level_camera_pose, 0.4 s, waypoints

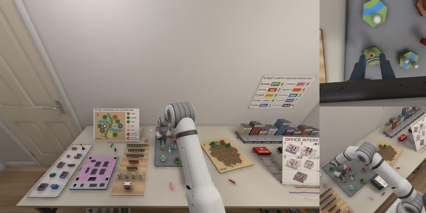R 27 714 627, 0 100 0, 97 0 26, 27. Base. Camera 770, 0 50 87, 100 0 0
R507678407500600500597500526027 B500500500

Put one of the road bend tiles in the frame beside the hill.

R506685407500600500597500526027
